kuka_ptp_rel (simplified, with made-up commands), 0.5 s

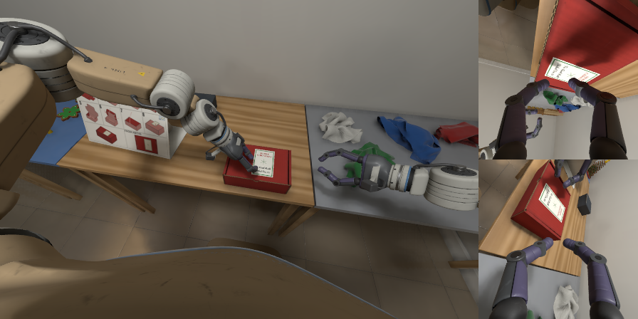R joints 71 75 -94 125 -16 1 94, 391 -193 969, 43 75 -51, 60 19 78, 15, tips 0 -16 146, 0 15 146. L joints 98 24 -112 108 -36 -4 17, 391 18 930, 14 -55 -82, 92 39 -11, 31, tips 0 25 146, 0 -22 146. Torso joints 511. Base. Head 10 55. Camera 91 10 1370, 56 10 -82, 17 -99 0

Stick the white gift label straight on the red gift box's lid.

R: PTP_REL {A1 -0.27, A2 -0.04, A3 -0.14, A4 -0.29, A5 0.29, A6 0.19, A7 -0.30}
R: GRIP(15.4)
L: PTP_REL {A1 3.76, A2 16.40, A3 1.22, A4 13.74, A5 -9.75, A6 -7.88, A7 29.51}
L: GRIP(39.9)
SET_torso({t1 1.5})
